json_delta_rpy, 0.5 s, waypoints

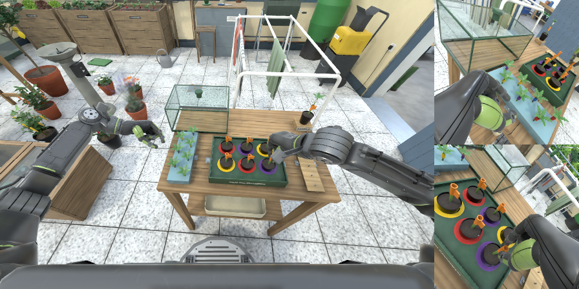R 400 -191 100, 3 0 -100, 96 28 3, 0, tips 15 36 124, 16 58 125, 7 45 63, -10 42 56, -22 41 51. L 474 223 84, -50 -67 -54, -84 53 13, 10, tips 15 -29 124, 16 -64 125, 6 -43 75, -10 -40 66, -21 -39 60. Base. Head 0 52. Camera 98 0 550, 62 0 -78, 0 -100 0

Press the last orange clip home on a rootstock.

{"right": {"position": {"x": -0.7, "y": -0.5, "z": 10.4}, "grip": 0.11, "thumb": {"thumb_x": 0.1, "thumb_y": -7.8, "thumb_z": 0.2}, "index": {"index_x": -1.1, "index_y": 6.6, "index_z": 0.0}, "middle": {"middle_x": 0.0, "middle_y": -1.6, "middle_z": 7.5}, "ring": {"ring_x": -0.1, "ring_y": -0.3, "ring_z": 5.5}, "little": {"little_x": 0.0, "little_y": -1.8, "little_z": 4.0}}, "left": {"position": {"x": -3.7, "y": -15.3, "z": -21.6}, "rotation": {"roll": -0.6, "pitch": -4.3, "yaw": 17.9}, "grip": 0.11, "thumb": {"thumb_x": -0.1, "thumb_y": -0.5, "thumb_z": -0.1}, "index": {"index_x": -0.2, "index_y": -0.4, "index_z": 0.0}, "middle": {"middle_x": 0.3, "middle_y": -0.2, "middle_z": 0.1}, "ring": {"ring_x": -0.3, "ring_y": -0.3, "ring_z": 0.6}, "little": {"little_x": -0.2, "little_y": 0.0, "little_z": -0.2}}, "base": {"forward": 0.1, "left": 0.1, "turn_left": 0.0}, "head": {"pan": 0.1, "tilt": -0.1}}
